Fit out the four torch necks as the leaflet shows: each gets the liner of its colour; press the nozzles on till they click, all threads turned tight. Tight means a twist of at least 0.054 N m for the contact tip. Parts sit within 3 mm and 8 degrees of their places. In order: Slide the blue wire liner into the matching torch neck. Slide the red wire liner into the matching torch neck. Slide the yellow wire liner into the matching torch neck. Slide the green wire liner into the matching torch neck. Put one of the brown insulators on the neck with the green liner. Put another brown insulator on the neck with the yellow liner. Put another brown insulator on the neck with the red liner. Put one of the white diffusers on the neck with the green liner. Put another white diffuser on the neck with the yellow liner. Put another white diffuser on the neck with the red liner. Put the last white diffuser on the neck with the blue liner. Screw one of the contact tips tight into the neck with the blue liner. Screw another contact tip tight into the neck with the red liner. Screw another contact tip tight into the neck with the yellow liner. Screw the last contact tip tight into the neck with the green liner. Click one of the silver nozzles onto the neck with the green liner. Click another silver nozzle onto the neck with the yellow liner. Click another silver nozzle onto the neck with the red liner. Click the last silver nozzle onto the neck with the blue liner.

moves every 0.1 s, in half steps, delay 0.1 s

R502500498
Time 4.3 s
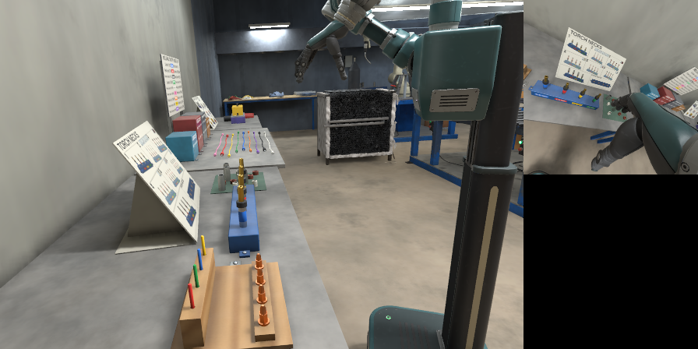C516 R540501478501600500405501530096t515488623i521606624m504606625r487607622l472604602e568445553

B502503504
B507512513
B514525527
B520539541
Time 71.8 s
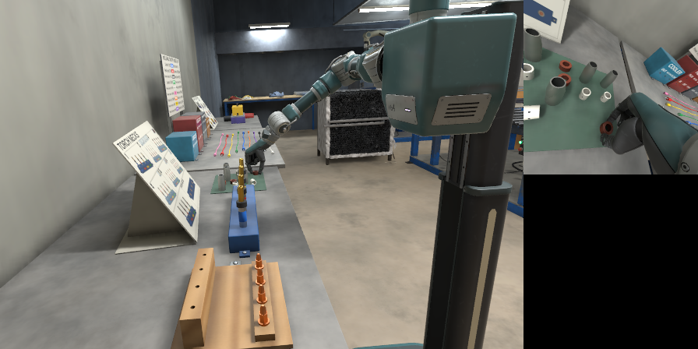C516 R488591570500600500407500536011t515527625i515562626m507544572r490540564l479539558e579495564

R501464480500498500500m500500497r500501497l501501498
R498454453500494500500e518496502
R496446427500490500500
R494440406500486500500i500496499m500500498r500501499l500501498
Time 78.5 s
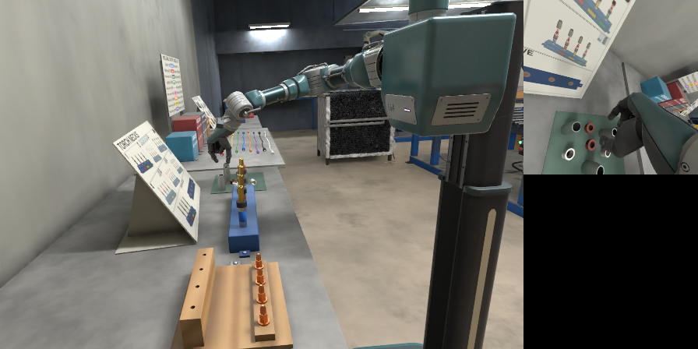C516 R459571539510598517411502545021t515522624i516571625m506544574r490540566l479540559e550504556

R502516502502502500500
R503506496
hold
hold
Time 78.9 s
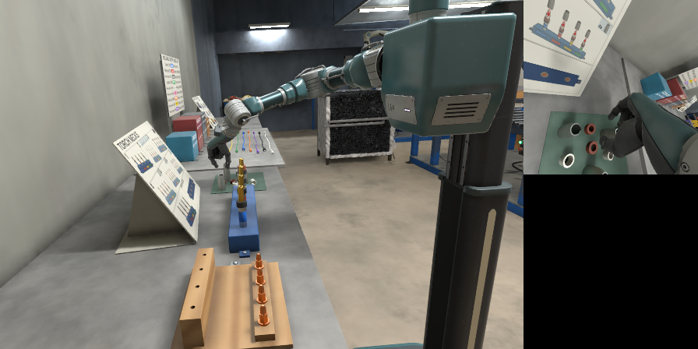C516 R458576541510598518412501547021t515522624i516571625m506544574r490540566l479540559e548506555

hold
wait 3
R502514498
R500530498
R500544498500498502500
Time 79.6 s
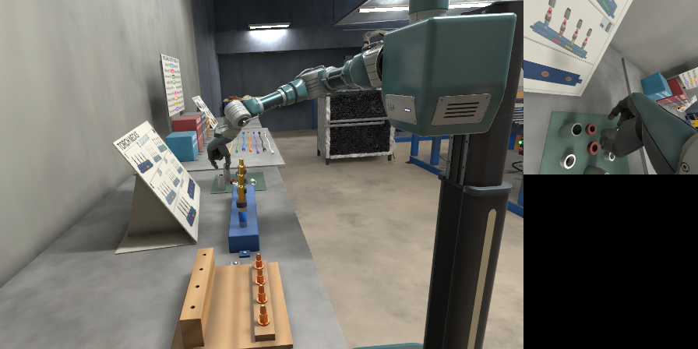C516 R458578541510598518412501547021t515522624i516571625m506544574r490540566l479540559e548506555

R500546498
R502544498
R502542498
R502532500
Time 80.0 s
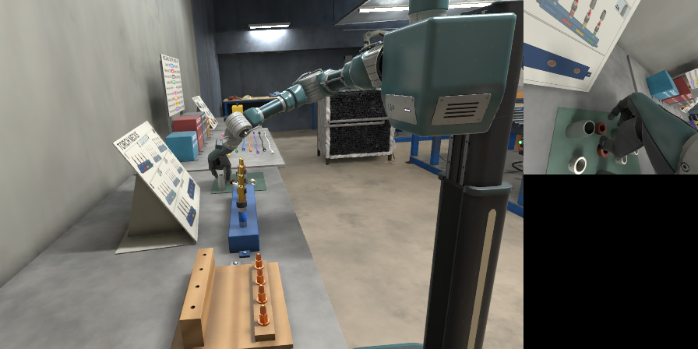C516 R458587541509598518411500546021t515522624i516571625m506544574r490540566l479540559e547509554

R502522498
R502508498
hold
R502498498
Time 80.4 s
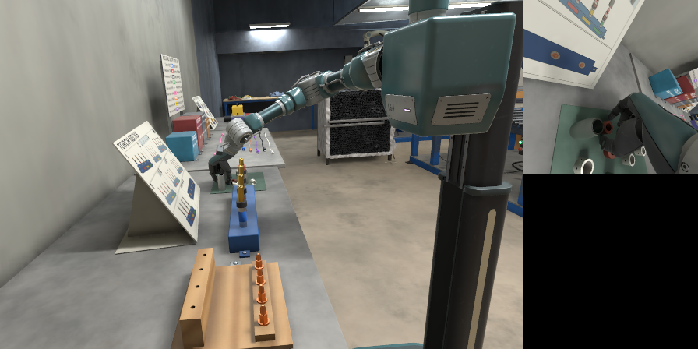C516 R458591541509598518411500546021t515522624i516571625m506544574r490540566l479540559e546511553

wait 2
Rt500504500i499495500
hold
Rt500504500i500495500
Rt500504500i500494500
Ri501494500
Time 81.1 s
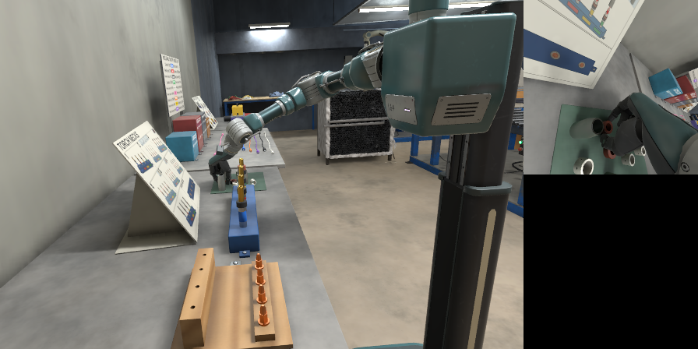C516 R458591541509598518411500546015t515526624i515567626m506544574r490540566l479540559e546511553

Rt500504500i501494500
Rt500502500i500496499
Rt500505499i500495498m500500497r500500497l500500498
R502492498
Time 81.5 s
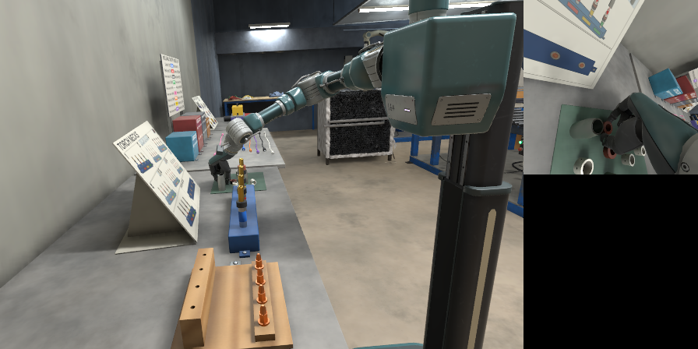C516 R458591541509598518411500546012t515527625i516563626m506544574r490540566l479540559e546511553

R503480496t501508498i501494498m500500497r500500497l500500497
R505456491502498500500i501494499m500500497r500500497
R509430479502494500500
R514408468500488500500t501506499i501493499m500500497r499501498l500501498
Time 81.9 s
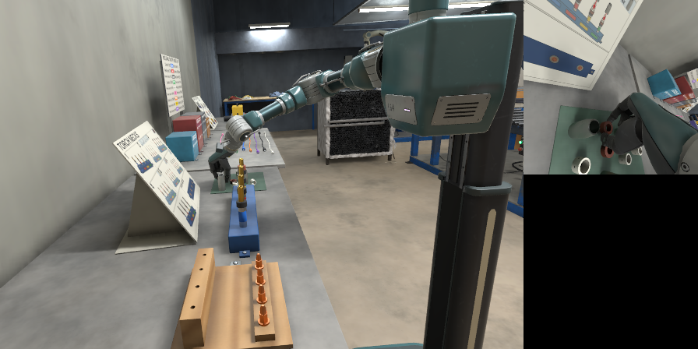C516 R458587540509598518411500546011t515528624i515563625m506544571r491540562l479540556e546510554

R518396458500484500500
R521392452500482500500
R522392444500480500500
R525400433500478498500
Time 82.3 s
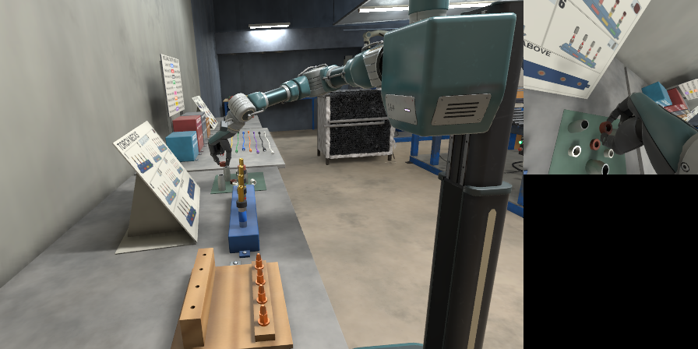C516 R461568533507598519407499537011t515527625i515563626m506544568r490541560l478541554e551504557

R531414417500476498500
R535432404500474498500
R540450394500474500500e481488491
R541466389500476500500e475492491
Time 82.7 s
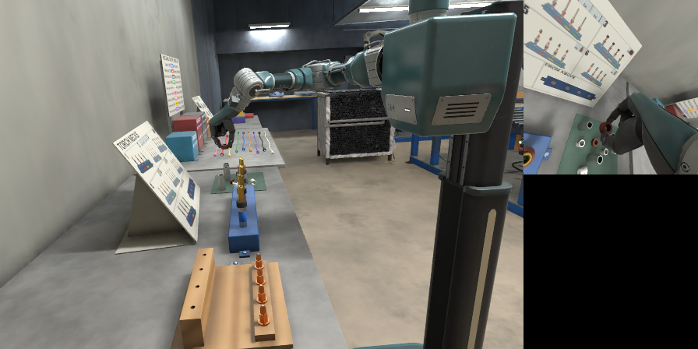C516 R466550518504598521402500521011t515527625i515562626m506544568r490541560l478541554e551501557

R544482385500476500500e462498481
R544494383500478498500
R544500383500480498500
R541504389498482498500
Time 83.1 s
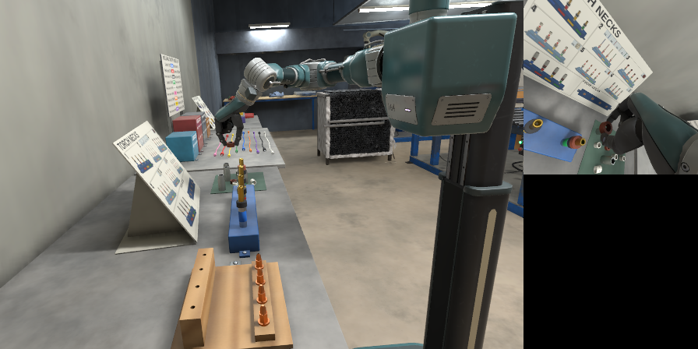C516 R474546496500598521400499505011t515527625i515562626m506544568r490541560l478541554e544500554

R538508398498484500500
R531514421500490500500
R521518448500494500500
R512518473
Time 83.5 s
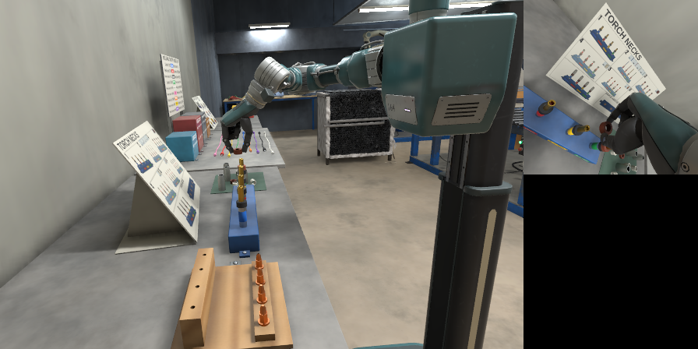C516 R481547476498598521400499494011t515527625i515562626m506544568r490541560l478541554e532503546

R505512491
R503506496
R502502498
hold
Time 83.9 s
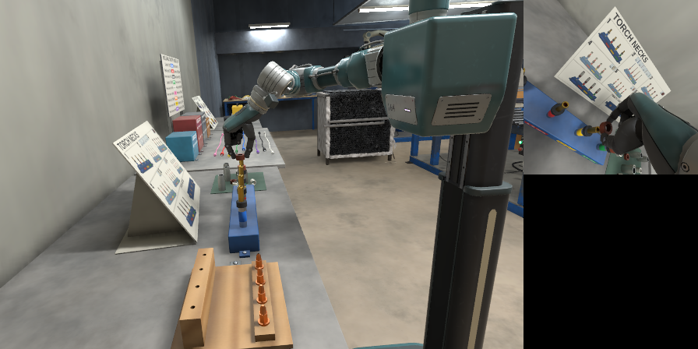C516 R482550473498598520400500493011t515527625i515562626m506544568r490541560l478541554e530504544

hold
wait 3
R502504498
R502508500
R502514500498500500500
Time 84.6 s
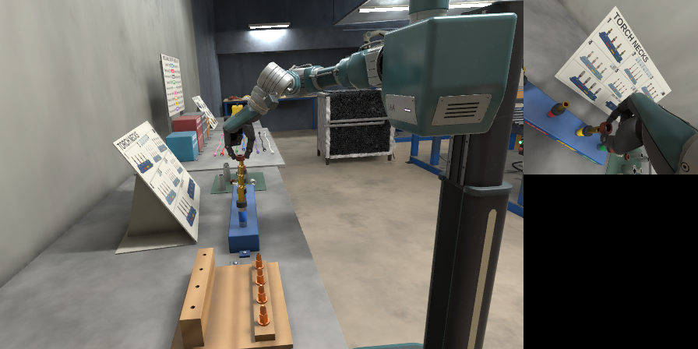C516 R482551473498598520400500493011t515527625i515562626m506544568r490541560l478541554e530505544

R502518500
R502518498
R502518498
R502522498
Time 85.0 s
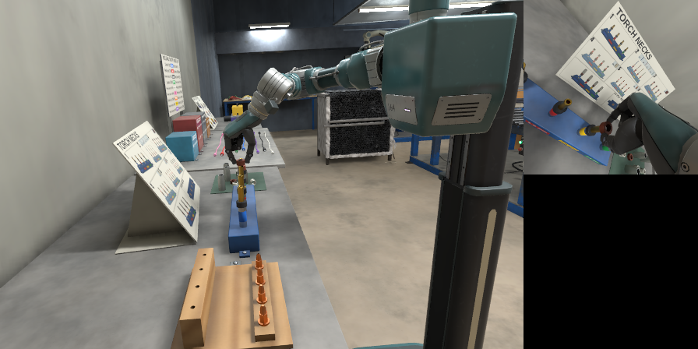C516 R482554473499598519400500493011t515527625i515562626m506544568r490541560l478541554e531506545

R502528498
R502534498
R502534498
R504528499
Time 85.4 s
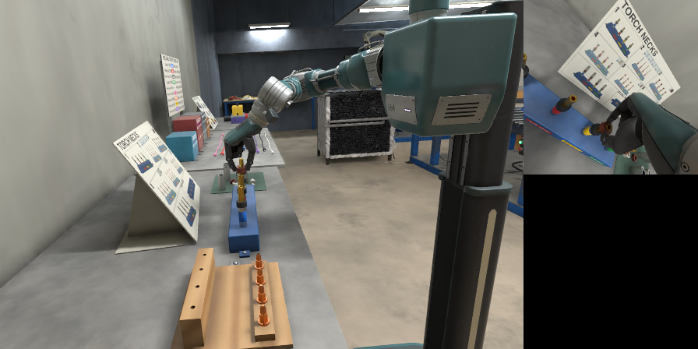C516 R482560473499598519400500493011t515527625i515562626m506544568r490541560l478541554e532508545

R502518498
R502510498
hold
hold
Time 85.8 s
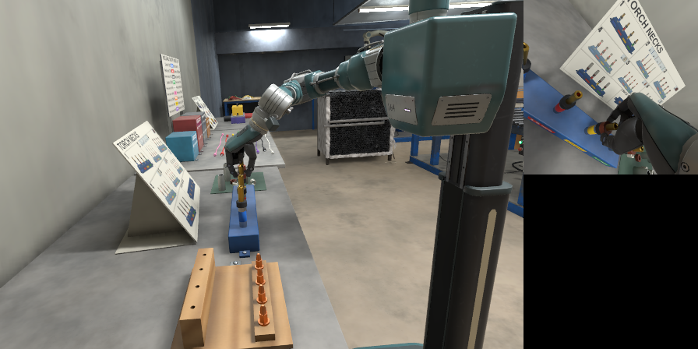C516 R483564473499598519400500493011t515527625i515563626m506544568r490541560l478541554e532510545

hold
R502500498t500503499i500497499
Rt499500500i500499500
Rt500499500i500501500
Rt500498500i500502500
R502498498i500502500
R502494498t500497500i499503500
R502484498t500494500i500508500m500500502r500500502l500500502
R502470498t500496500i500507499r500499503
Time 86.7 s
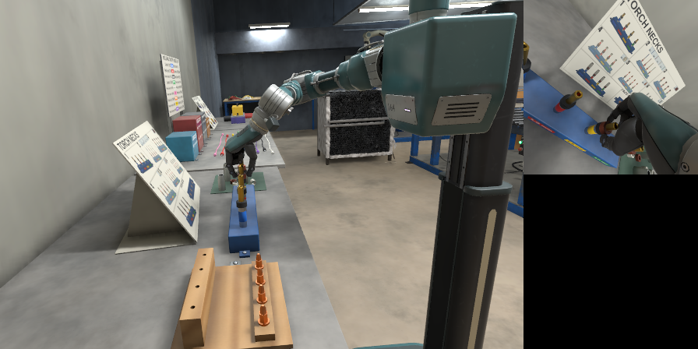C516 R483564473499598519400500493015t515525625i515565626m506544568r490541560l478541554e532510545

R502452500500502502500t500499500i500504499m500500502r500499504
R501440506500508500500m500500502r500500502l500500502
R494440529500522500500m500500502r500500502
R488450559500538500500m500500502r500500502
